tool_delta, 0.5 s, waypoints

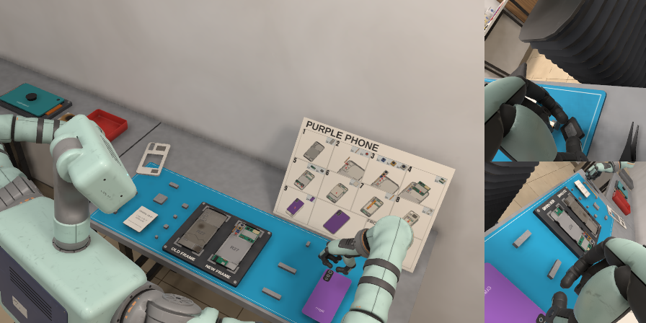R 260 933 694, 0 100 -1, -85 0 53, 1, tips 15 29 91, 15 50 92, 6 36 62. L -365 1033 985, 0 100 0, -46 0 89, 10, tips 15 -23 91, 15 -54 92, 5 -37 56. Base. Camera 1053, 3 66 75, 100 -4 0

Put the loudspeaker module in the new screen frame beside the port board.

R500500500500500500501t499500500i500500500m500500500 L455433479501499489490t500495498i500505498m500499497 B500500500
